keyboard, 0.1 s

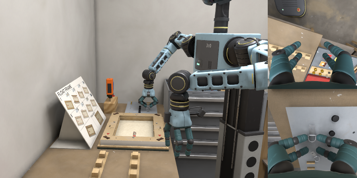R 99 485 1577, 0 100 3, -100 0 5, 18, tips 19 -17 109, 19 17 109, -19 17 109, -19 -17 109. L 147 367 753, 0 100 0, 24 0 -97, 59, tips 18 38 131, 19 -38 131, -19 -38 131, -19 38 131. Base. Camera 503, 0 22 98, 100 -1 0

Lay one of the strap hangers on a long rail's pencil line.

R> f5
